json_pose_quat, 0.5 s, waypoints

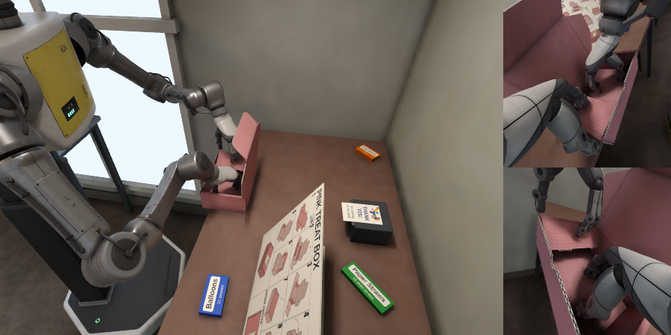R 513 0 798, -4 13 -99, 90 44 2, 57, tips 13 15 133, 25 88 135, 6 89 134, -11 89 131. L 521 133 868, -7 5 -100, -61 79 9, 73, tips 11 -6 134, 25 -94 136, 6 -96 135, -12 -96 131. Base. Camera 553 -761 1551, 5 76 -65, 100 -8 -1
{"right": {"position": [0.513, 0.000, 0.798], "rotation": [0.051, -0.526, -0.848, -0.043], "gripper": 0.057, "thumb": [0.013, 0.015, 0.133], "index": [0.025, 0.088, 0.135], "middle": [0.006, 0.089, 0.134], "ring": [-0.011, 0.089, 0.131]}, "left": {"position": [0.521, 0.133, 0.868], "rotation": [0.026, 0.325, -0.945, -0.038], "gripper": 0.073, "thumb": [0.011, -0.006, 0.134], "index": [0.025, -0.094, 0.136], "middle": [0.006, -0.096, 0.135], "ring": [-0.012, -0.096, 0.131]}, "base": [0.000, 0.000, 0.000]}

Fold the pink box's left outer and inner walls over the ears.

{"right": {"position": [0.510, -0.001, 0.783], "rotation": [0.055, -0.526, -0.848, -0.045], "gripper": 0.059, "thumb": [0.013, 0.014, 0.134], "middle": [0.007, 0.089, 0.135]}, "left": {"position": [0.529, 0.131, 0.854], "rotation": [0.062, 0.255, -0.962, -0.071], "gripper": 0.074, "thumb": [0.012, -0.007, 0.134], "index": [0.025, -0.096, 0.136], "middle": [0.007, -0.096, 0.135], "ring": [-0.011, -0.097, 0.132]}}
